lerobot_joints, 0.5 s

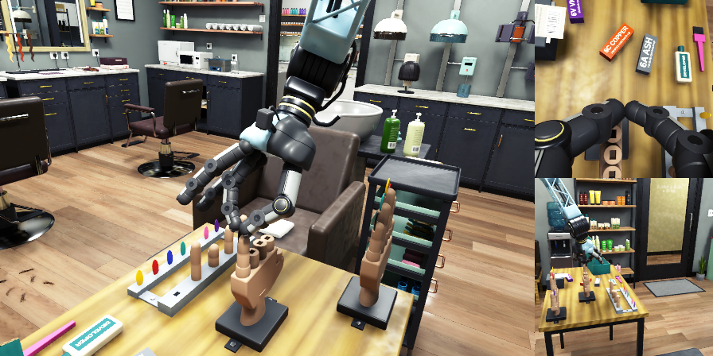R joints -26 41 -44 117 75 68 -69, 654 69 229, 9 58 -81, 99 2 13, 0, tips 0 -11 175, 30 95 176, 0 10 178, -30 95 176. Torso joints 610. Base. Camera 377 466 493, 48 -80 -37, -85 -53 5
{"j1.pos": -25.9, "j2.pos": 41.3, "j3.pos": -44.4, "j4.pos": 117.0, "j5.pos": 75.0, "j6.pos": 67.9, "j7.pos": -69.4, "grip.pos": 0, "thumb_x.pos": 0.0, "thumb_y.pos": -11.1, "thumb_z.pos": 174.9, "index_x.pos": 30.3, "index_y.pos": 95.3, "index_z.pos": 176.2, "middle_x.pos": 0.0, "middle_y.pos": 10.2, "middle_z.pos": 177.6, "ring_x.pos": -30.3, "ring_y.pos": 95.3, "ring_z.pos": 176.2, "t1.pos": 609.8, "forward.pos": 0.0, "left.pos": 0.0, "turn_left.pos": 0.0}

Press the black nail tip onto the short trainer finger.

{"j1.pos": -23.5, "j2.pos": 42.2, "j3.pos": -44.9, "j4.pos": 112.7, "j5.pos": 72.5, "j6.pos": 70.4, "j7.pos": -67.1, "grip.pos": 5, "thumb_x.pos": 0.0, "thumb_y.pos": -17.5, "thumb_z.pos": 175.1, "index_x.pos": 30.3, "index_y.pos": 100.6, "index_z.pos": 173.3, "middle_x.pos": 0.0, "middle_y.pos": 15.9, "middle_z.pos": 177.6, "ring_x.pos": -30.3, "ring_y.pos": 100.6, "ring_z.pos": 173.3, "t1.pos": 609.9, "forward.pos": 0.2, "left.pos": 0.0, "turn_left.pos": 0.0}
